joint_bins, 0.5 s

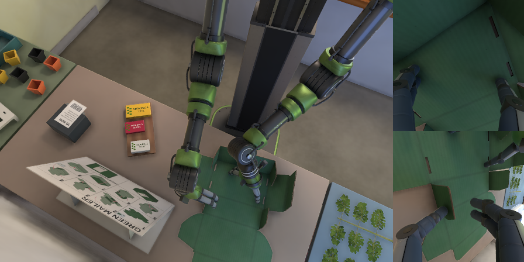R joints -5 27 53 -2 -82 -83, 609 -93 934, -1 61 -79, 4 79 61, 39, tips 0 -28 146, 12 28 147, -12 28 147. L joints -34 13 64 -41 -79 -83, 495 28 876, 0 0 -100, 58 82 0, 126, tips 0 75 146, 12 -74 147, -12 -74 147. Torso joints 826. Base. Camera 820 -75 1936, -42 -13 -90, -30 95 1

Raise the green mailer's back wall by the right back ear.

121 139 108 102 130 133 36 128 135 128 128 122 128 128 121 128 128 128 128 128 128 128 236 128 128 128 128 128 128 128 128 128 128 128 128 128
